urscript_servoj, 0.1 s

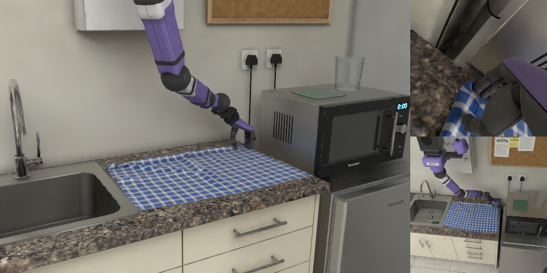R joints -33 19 53 26 -37 13, 510 230 916, 1 0 -100, 100 -3 1, 37, tips 15 21 122, 21 72 123, 4 73 123, -13 73 119, -28 75 108. Torso joints 551. Base. Camera -479 -1159 1451, 48 83 -28, 87 -50 1
servoj([-0.5847, 0.3284, 0.9261, 0.4545, -0.6380, 0.2236])
rq_move(154)
set_thumb([0.015, 0.021, 0.122])
set_index([0.021, 0.072, 0.123])
set_middle([0.004, 0.073, 0.123])
set_ring([-0.013, 0.073, 0.119])
set_little([-0.028, 0.075, 0.108])
set_torso([0.551])
set_base([0.000, 0.000, 0.0000])

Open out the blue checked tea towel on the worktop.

servoj([-0.5886, 0.3198, 0.9357, 0.4579, -0.6387, 0.2229])
rq_move(170)
set_thumb([0.015, 0.024, 0.122])
set_index([0.021, 0.069, 0.123])
set_middle([0.004, 0.069, 0.123])
set_ring([-0.013, 0.069, 0.119])
set_little([-0.027, 0.070, 0.108])
